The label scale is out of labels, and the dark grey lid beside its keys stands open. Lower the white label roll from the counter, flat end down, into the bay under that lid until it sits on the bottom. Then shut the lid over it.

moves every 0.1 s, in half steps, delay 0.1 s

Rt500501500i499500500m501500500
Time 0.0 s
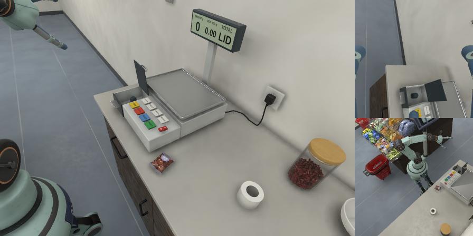C542 R400551409501552585599488506142t500418647i571541647m429541647e414510271

R513504496498502498500t500504501i495497502m505497502
R532514491497504495500t500514504i482489505m518489505
R555524482493508495500t500505502i493496503m507496503
R577530475489512492500t500514503i481489504m519489504
R590536469485516490500t500499499i501501499m499501499
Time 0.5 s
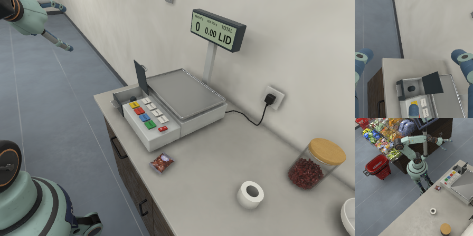C542 R409555406507555583599484502124t500427650i560534651m440534651e410510269

R592538465485516490500t500509501i488493501m512493501
R595540462483516489500t500492497i512507496m488507496
R595540460483516489500t500492497i512507496m488507496
R593538458483514491500
R596540454481514491500i507504497m493504497
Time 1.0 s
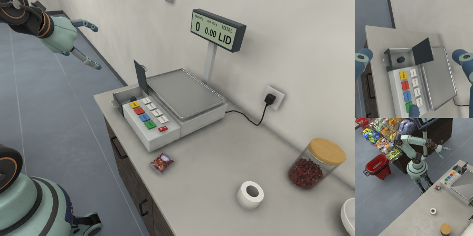C542 R434566396523565573597475492130t500425648i563536649m437536649e393509270

R592540453481514493500
R591540449481512493500
R589538449481512493500
R589538447481512495500
R589540447480510497500
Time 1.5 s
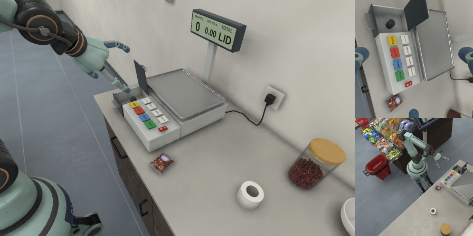C542 R458577383534574558594468486139t500423647i567539647m433539647e381505284

R587542444478510497500
R585542444478508497500
R586540442480508499500
R588542442480508499500
R588542442480506499500
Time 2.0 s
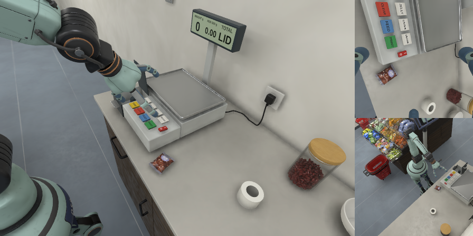C542 R482587368539582542592464485139t500423647i567539647m433539647e386502302

R588542442480504501500
R587540444480502501500
R589540447482502501500
R587540448481502503500
R586540450481502503500
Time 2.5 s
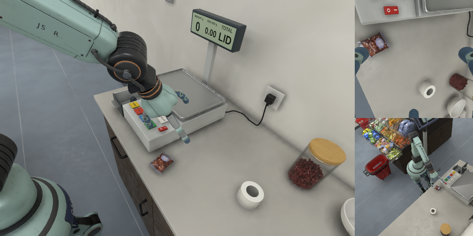C542 R505598352538589526593464489139t500423647i567539647m433539647e406501314

R588540451484500502500
R592542451486498502500
R592542455486498502500
R591542457486496502500
R591540459486496500500
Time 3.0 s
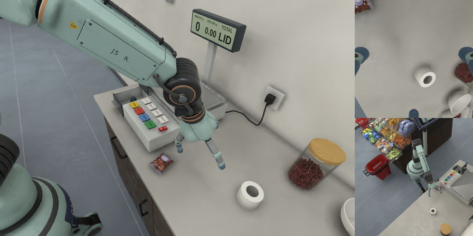C542 R530609339535593514594466495139t500423647i567539647m433539647e431508319

R593542459488496500500
R595544462488496500500
R593544463488496500500
R588542465490494500500
R573536471490494499500
